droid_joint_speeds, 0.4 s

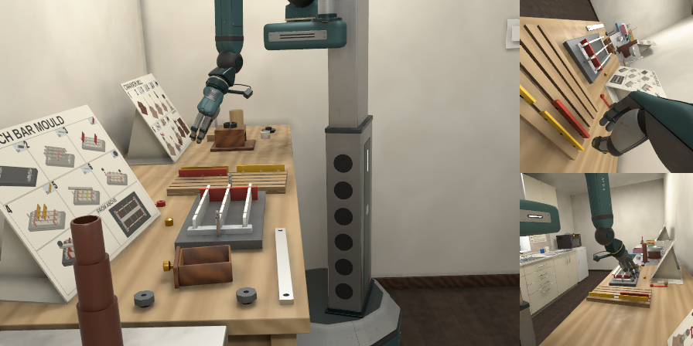R joints -70 59 118 -40 -36, 239 466 129, 40 5 -91, -14 99 0, 23, tips 16 28 125, 21 66 126, 4 65 125. Torso joints 869. Base. Camera -417 1799 412, 33 -91 -26, -94 -33 -5

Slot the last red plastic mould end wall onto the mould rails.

[-0.01, 0.00, 0.01, -0.01, 0.01, 0.77, 0.000, 0.000, 0.000, 0.000, 0.000, 0.000, 0.000, 0.000, 0.000, 0.000, 0.151, 0.008, 0.284]
